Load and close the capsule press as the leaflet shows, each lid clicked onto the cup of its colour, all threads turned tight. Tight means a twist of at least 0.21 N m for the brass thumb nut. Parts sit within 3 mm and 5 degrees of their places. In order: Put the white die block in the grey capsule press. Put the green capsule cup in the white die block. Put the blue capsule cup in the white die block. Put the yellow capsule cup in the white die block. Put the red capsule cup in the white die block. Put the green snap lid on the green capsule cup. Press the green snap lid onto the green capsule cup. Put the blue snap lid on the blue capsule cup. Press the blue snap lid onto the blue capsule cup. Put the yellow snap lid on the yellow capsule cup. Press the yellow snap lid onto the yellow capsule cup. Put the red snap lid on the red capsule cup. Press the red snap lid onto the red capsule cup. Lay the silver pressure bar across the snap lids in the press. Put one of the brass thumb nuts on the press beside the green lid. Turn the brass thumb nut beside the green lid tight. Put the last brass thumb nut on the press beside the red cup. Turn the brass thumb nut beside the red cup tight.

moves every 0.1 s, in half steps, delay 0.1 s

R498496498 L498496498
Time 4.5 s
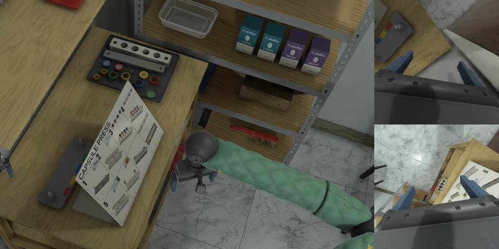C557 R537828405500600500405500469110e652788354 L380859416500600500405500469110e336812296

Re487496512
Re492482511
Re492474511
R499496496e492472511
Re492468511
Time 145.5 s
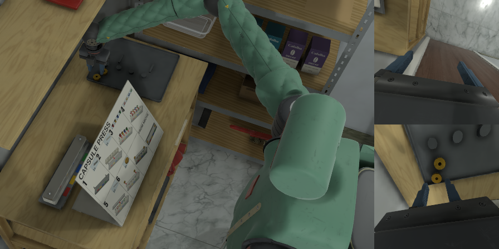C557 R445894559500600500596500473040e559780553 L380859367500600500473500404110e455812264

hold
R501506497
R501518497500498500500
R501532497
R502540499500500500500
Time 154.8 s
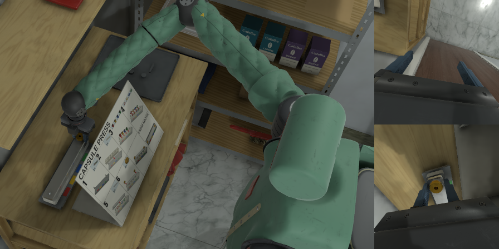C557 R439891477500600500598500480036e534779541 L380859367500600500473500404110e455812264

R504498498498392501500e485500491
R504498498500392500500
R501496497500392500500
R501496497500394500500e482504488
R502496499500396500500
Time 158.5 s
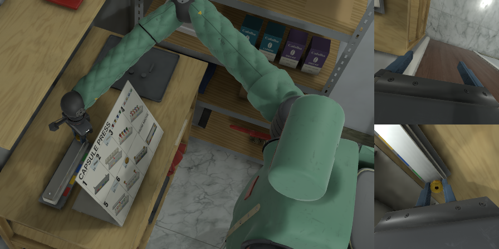C557 R439891476500600500443500582028e533776540 L380859367500600500473500404110e454811264

R506496500500608500500e488510492
R506496500500608500500
R506496500501606497500
R506496500499606498500e491514493
R506496498500608500500
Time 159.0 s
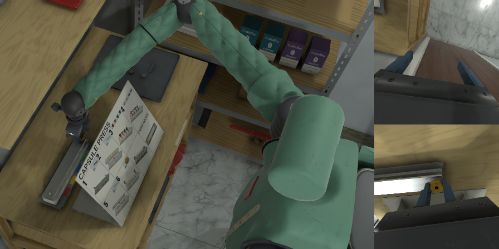C557 R439891477500600500539500592028e534777540 L380859367500600500473500404110e454811264

R506496498499610498500
R506496498499608498500e488512492
R506496498499608498500
R506496498499606498500
R506496498500606500500e491514493
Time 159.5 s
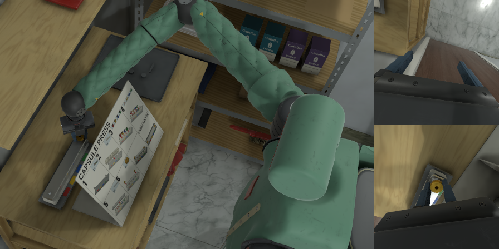C557 R439891477500600500599500515028e535779541 L380859367500600500473500404110e454811264

R506496498500606500500
R505496496499598498500
R503494497499564498500e488510492
R503494497500524500500
hold
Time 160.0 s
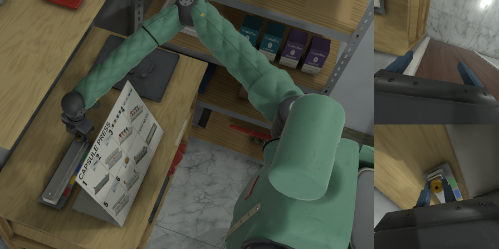C557 R439891477500600500581500441028e535780541 L380859367500600500473500404110e454811264

hold
R504494498500500500510
R504494498500500500507
hold
hold
R501498497500494500500
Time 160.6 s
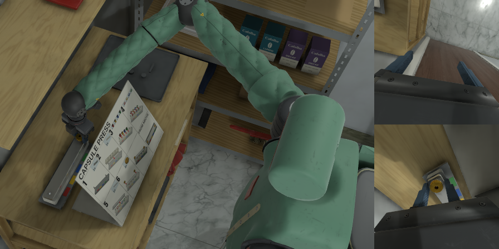C557 R440890477500600500581500441035e535780541 L380859367500600500473500404110e454811264

R501498497500458500500
R502498499500418500500
R502498499500402500500e482504488
R502498499500398500500
R502496499500398500500e479500487
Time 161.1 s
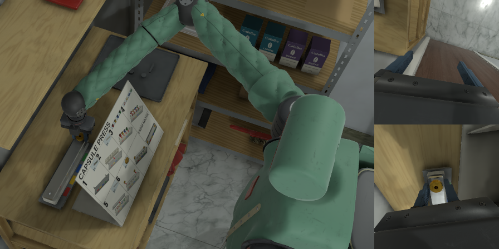C557 R439890477500600500600500498035e535779541 L380859367500600500473500404110e454811264

R504498498500396500500
R501494497500398500500
R502496499500396500500e482504488
R502496499500398500500 Le497510519
R502496499500396500500
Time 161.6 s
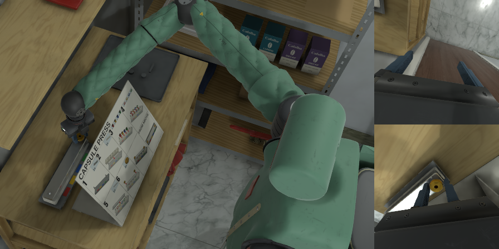C557 R440891477501600500557500582035e534777540 L380859367500600500473500404110e455811264

R501498497500398500500e485500491
R501496497500396500500
R502496499500398500500
R502496499500396500500e488500492
R504498500500398500500
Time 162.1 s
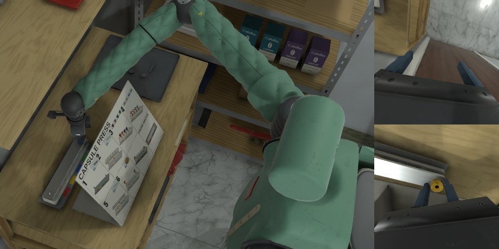C557 R439891477500600500454500589035e533776540 L380859367500600500473500404110e454812264

R502496499500398500500
R502496499500398500500e488506492
R502496499498398501500
R502496499500398500500e482502488
R502498499500398500500
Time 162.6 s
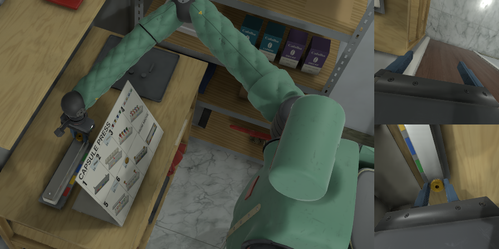C557 R440891477500600500402500522035e533775540 L380859367500600500473500404110e455812264

R501496497500396500500
R504500498500398500500e488506492
R502496499500396500500
R502496499500404500500
R502498499500440500500e482506488
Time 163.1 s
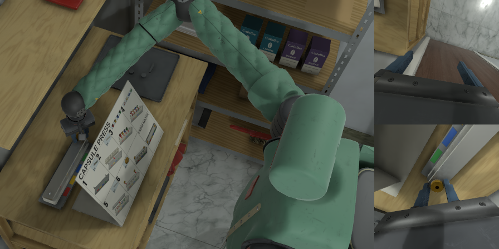C557 R439890477500600500427500432035e532774539 L380859367500600500473500404110e455812264

R502498499500478500500
hold
R504496498500502500465
R502496499
hold
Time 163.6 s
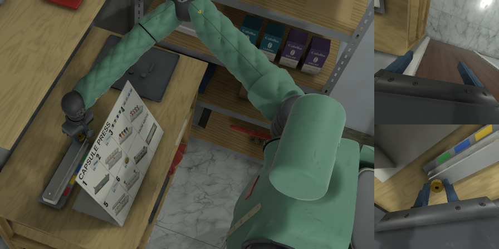C557 R439890476500600500440500420029e532773539 L380859367500600500473500404110e455812264

hold
hold
hold
R503498501500542500500
R503498501500586500500
R503498501500600500500e488512492
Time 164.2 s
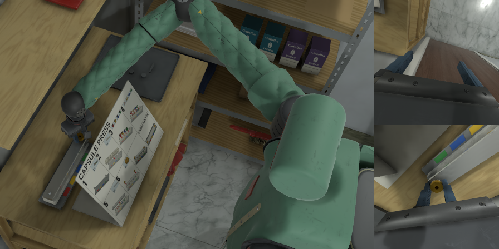C557 R439890476500600500419500442028e532774539 L380859367500600500473500404110e455812264

R503496501500606500500
R503496501500604500500
R504496500500604500500e488510492
R504496500500604500500
R504496500500606500500
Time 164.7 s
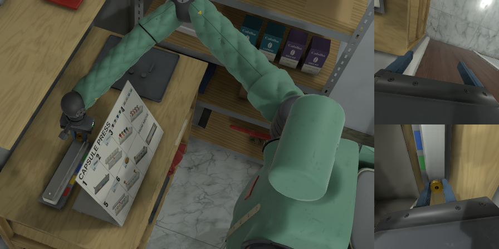C557 R439891476500600500407500536028e533775540 L380859367500600500473500404110e455812264

R505496502500604500500e488510492
R507496501500604500500
R506496500500602500500
R506496500499604498500
R506496500499604498500e488514492
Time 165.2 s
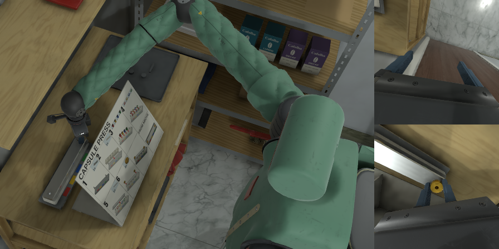C557 R439891477500600500477500597028e533777540 L380859367500600500473500404110e455812264

R506496500499606498500
R508496499499606498500
R508496499499604498500e488510492
R507496497499604498500
R507496497499606498500
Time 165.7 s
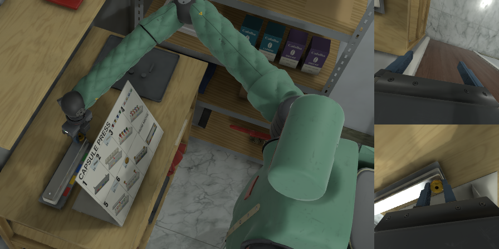C557 R439891477500600500568500573028e534777540 L380859367500600500473500404110e455812264

R507496497499606498500
R507496497500604500500e488512492
R505496496500602500500e488508492
R505496496498604501500
R505496496498604501500
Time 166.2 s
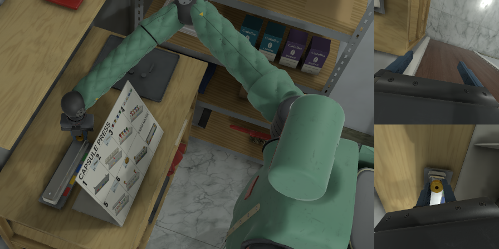C557 R439891477500600500598500483028e535779541 L380859367500600500473500404110e455812264

R505496496500594500500e491512493
R503496497500560500500
hold
hold
hold
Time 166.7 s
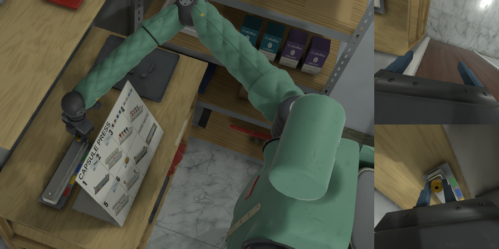C557 R439891477500600500581500441028e535780541 L380859367500600500473500404110e455812264

R503496497500500500510
R503496497500500500507
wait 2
R502496499500492500500
R502496499500456500500
R502496499500418500500e485500491
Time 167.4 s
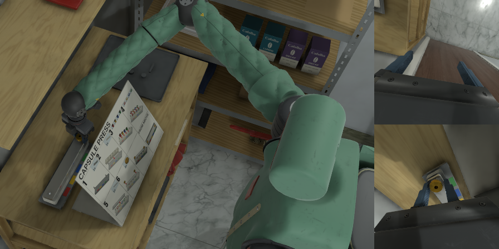C557 R439890477500600500585500447035e535780541 L380859367500600500473500404110e455812264

R502498499500402500500
R501496497500400500500
R501496497500396500500e482504488
R502496499500396500500
R502496499500396500500e482502488
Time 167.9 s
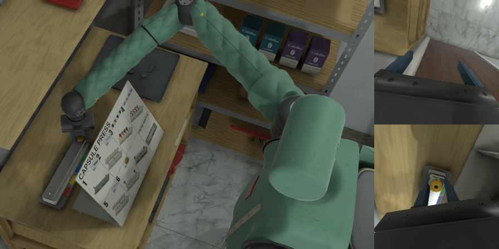C557 R439890477500600500593500536035e534778540 L380859367500600500473500404110e455812264

R504498498500396500500
R502496499500398500500e485500491
R502498499500398500500
R501496497500398500500e482502488
R502496499500398500500
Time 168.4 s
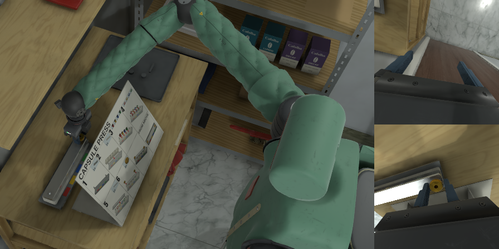C557 R439891477500600500521500598035e533776540 L380859367500600500473500404110e455812264

R502498499498396501500
R504500498500400500500e488506492
R502496499500396500500
R502496499500396500500e485500491
R502496499500398500500
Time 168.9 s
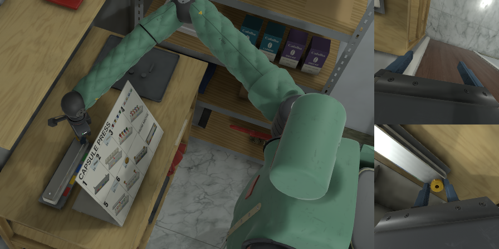C557 R440891477500600500430500572035e533775540 L380859367500600500473500404110e455812264

R502494499500398500500
R502496499500398500500e488502492
R504500498500398500500
R502496499500400500500
R502498499500398500500e482504488
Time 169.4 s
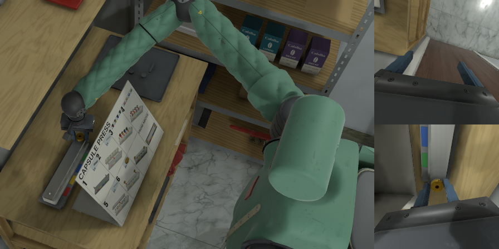C557 R440890477500600500404500473035e533775540 L380859367500600500473500404110e454812264

R502498499500398500500
R501496497500404500500
R502496499500442500500
R502496499
R502498499500498500500
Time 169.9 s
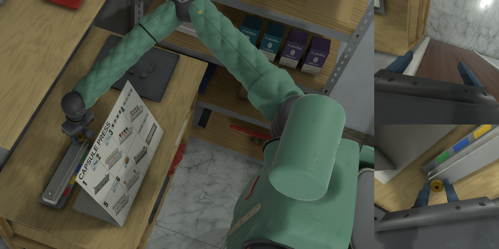C557 R439890477500600500440500420035e532774539 L380859367500600500473500404110e455812264

R502498499500500500465
R502496499
hold
hold
hold
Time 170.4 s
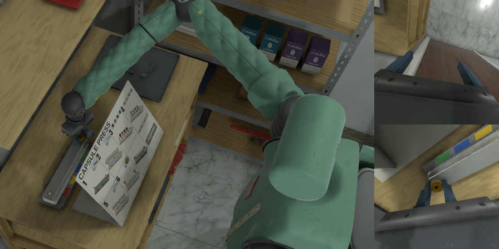C557 R439891477500600500440500420028e532774539 L380859367500600500473500404110e455812264

hold
R504496498500544500500e482506488
R504496498500588500500
R504496498500602500500
R504496500500604500500e488514492
R504496500500604500500
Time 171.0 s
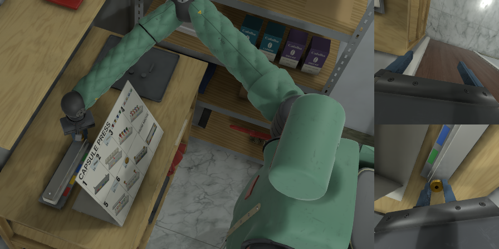C557 R439891476500600500403500478028e532774539 L380859367500600500473500404110e455812264

R504496500500604500500
R504496500500604500500e488510492
R504496500500604500500
R504496500500604500500
R504496500500606500500e488512492
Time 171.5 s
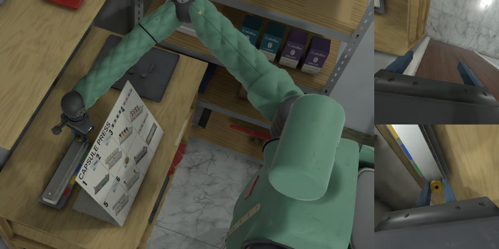C557 R439891477500600500428500569028e533776540 L380859367500600500473500404110e455812264

R504496500500604500500
R506496500500604500500
R506496500500604500500e491514493
R506496500500602500500
R506496498500604500500
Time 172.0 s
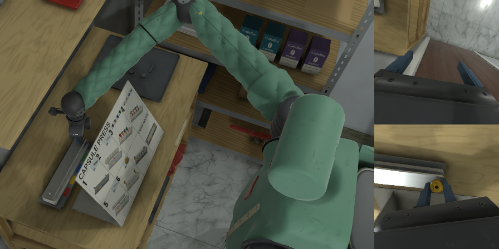C557 R439891477500600500517500599028e534777540 L379859367500600500473500404110e455812264

R506496498499604498500e488510492
R506496498499604498500
R506494498500604500500
R506494498500606500500
R506494498500604500500e488512492
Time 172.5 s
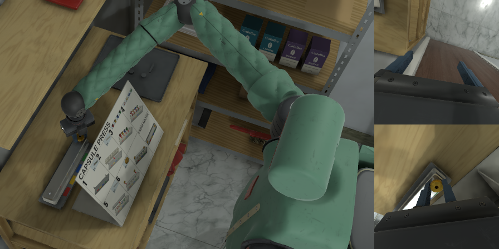C557 R439891477500600500591500541028e534779541 L379859367500600500473500404110e455812264

R506494498500604500500
R506494498500604500500e491512493
R504494498500604500500
R504494498500598500500e491512493
R504494498500562500500
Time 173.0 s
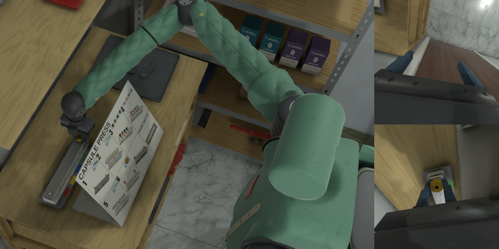C557 R439891477500600500583500444028e535780541 L380859367500600500473500404110e455812264

R504494498500522500500
hold
hold
R504494498500500500510
R504494498500500500507
hold
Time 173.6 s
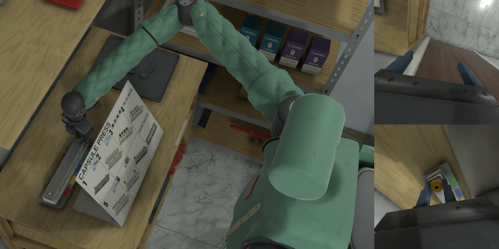C557 R439891477500600500581500441030e535780541 L380859367500600500473500404110e455812264

hold
R501498497500492500500
R501498497500452500500
R502498499500412500500e485500491
R502496499500396500500
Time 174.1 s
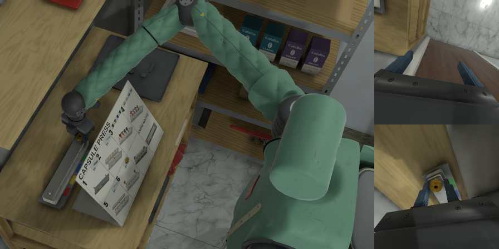C557 R440891477500600500593500463035e535779541 L380859367500600500473500404110e455812264

R501496497500390500500
R501496497500388500500e482504488
R502496499500392500500
R502496499500390500500e485500491
R504498498500392500500
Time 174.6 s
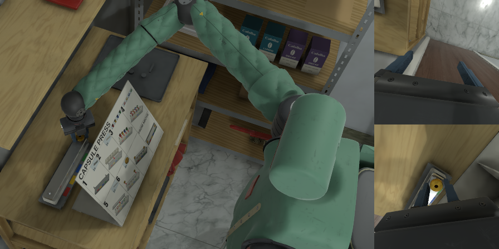C557 R440890477500600500579500561035e534778540 L380859367500600500473500404110e455812264

R501496497500392500500e482502488
R502496499500390500500
R502498499498390501500
R502498499500390500500e488504492
R502496499500390500500
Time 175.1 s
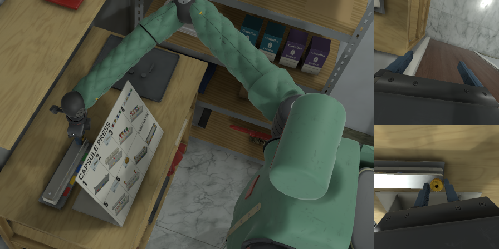C557 R440891477500600500488500599035e533776540 L380859367500600500473500404110e455812264

R502496499500390500500e485500491
R503498501500392500500
R502496499500390500500e482504488
R502494499500390500500
R504496498500388500500
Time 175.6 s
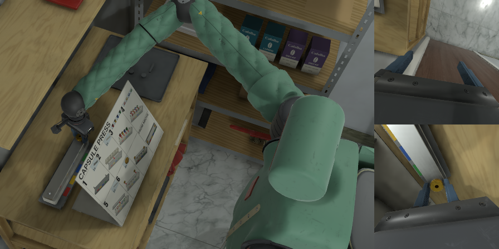C557 R439890477500600500404500529035e533775540 L379858367500600500473500404110e455812264

R502498499500390500500e482506488
R500496500500398500500
R502496499500436500500
R504500498500478500500
hold
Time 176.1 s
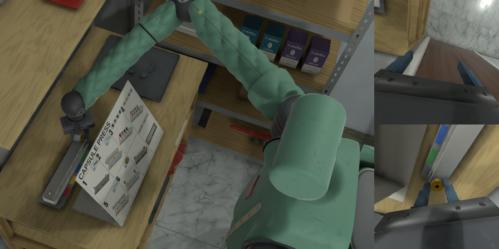C557 R440890477500600500408500461035e532774539 L380859367500600500473500404110e455812264

R502496499500500500465
hold
hold
hold
hold
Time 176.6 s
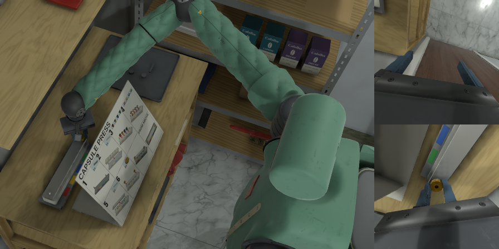C557 R439890477500600500408500460028e532774539 L380859367500600500473500404110e455812264

hold
R502498499500542500500
R502498499500584500500e488508492
R504498498500598500500
R504498498500600500500
R504498498500600500500e488512492
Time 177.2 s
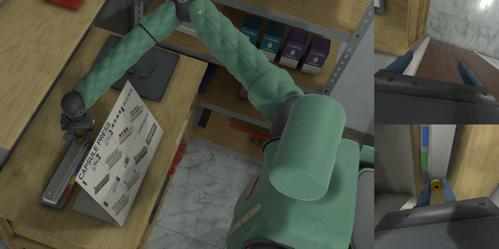C557 R439890477500600500404500528028e533775540 L380859367500600500473500404110e455812264

R504498498500598500500
R504498498500598500500
R504498498500600500500e488512492
R504498498500598500500
R504496498500596500500
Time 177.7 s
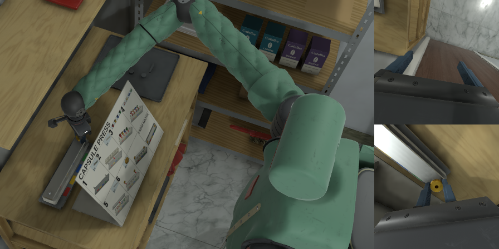C557 R439890477500600500457500590028e533776540 L380859367500600500473500404110e455812264

R504496498500598500500
R504496498500598500500e488512492
R504496498500596500500
R504496498500598500500
R504496498500598500500e488512492
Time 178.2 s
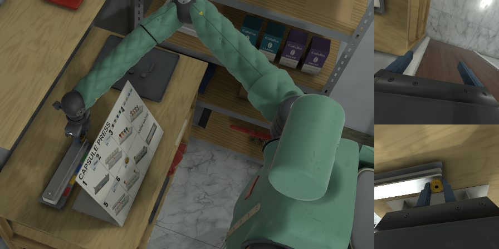C557 R439891477500600500546500589028e534778540 L380859367500600500473500404110e455812264

R504496498500600500500
R504496498500600500500
R504496498500590500500e488512492
R504496498500558500500
hold
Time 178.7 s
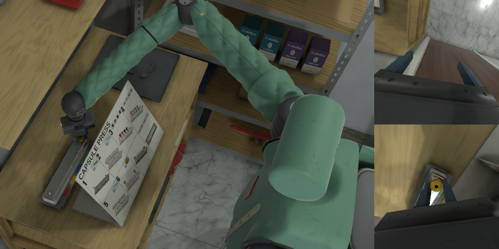C557 R439891477500600500597501523030e534778541 L380859367500600500473500404110e455812264

hold
hold
R502496499500504500510
R502496499500504500509
hold
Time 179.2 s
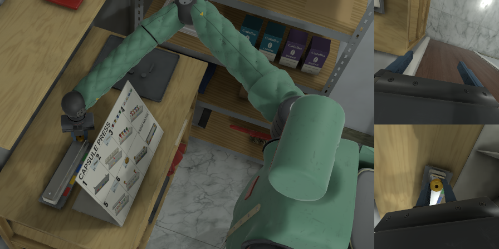C557 R439890477500600500599500517039e534778541 L380859367500600500473500404110e455812264

hold
R503486501500492500500
R503466503500480500500
R505460522500472500500
R511472554502468499500
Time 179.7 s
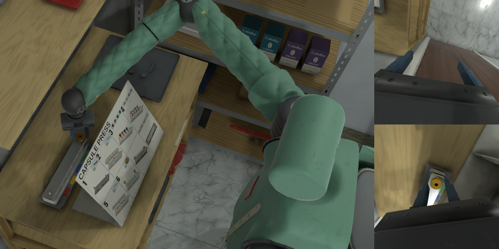C557 R440885479500600500596500529038e537776542 L380859367500600500473500404110e454812264

R515488585502468499500e528500516
R516502597500468500503e534504519
R516508603500468500500e533510517
R516510603500470500500e532516515
R516508602500470500500e527510513 Le494498517
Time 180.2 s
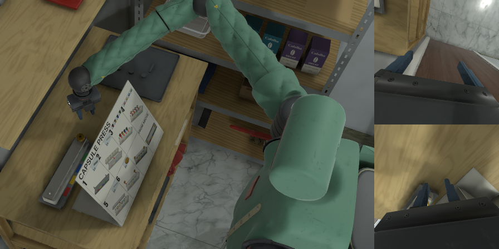C557 R443886505500600500582500557038e550775549 L379858367500600500474500404110e455811264

R519512598500468500500e523512510
R517510601500468500500e521514509
R516506602501470502500
R518510603503468501500
R516506602502468499500
